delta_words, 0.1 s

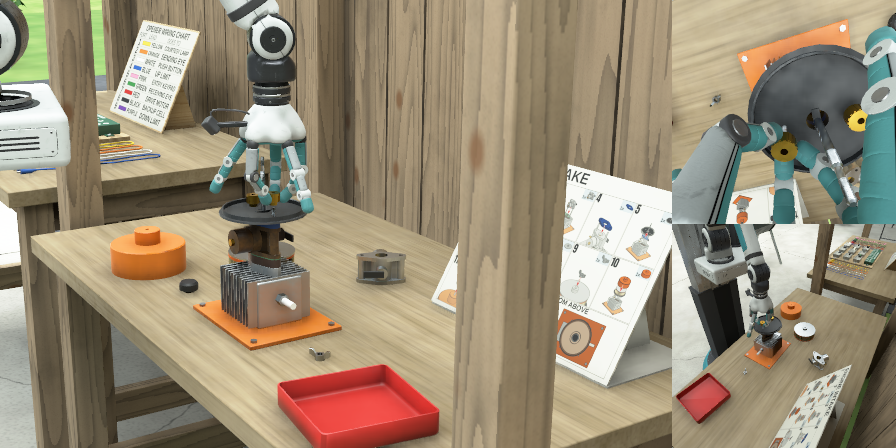R -101 428 1653, 0 100 0, 62 0 78, 16, tips 0 -16 146, 98 -32 141, 10 13 146, -9 12 147, -99 -32 140. Base. Camera 1395, 0 28 96, 100 0 0

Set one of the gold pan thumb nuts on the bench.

R right 1 up 2 close 15t500511494i497501502m495493496r507492494l501501501 B500500500
